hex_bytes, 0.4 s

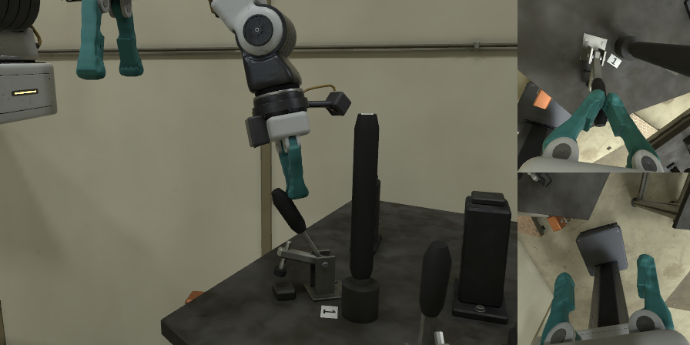R -142 4 499, 0 100 0, -17 0 -99, 72. L 45 157 607, 18 97 -18, 15 -21 -97, 0. Camera 1049, 0 22 98, 100 1 0

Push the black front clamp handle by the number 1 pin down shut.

7FC7FF7FF8008008010007017E1867800800801FFF
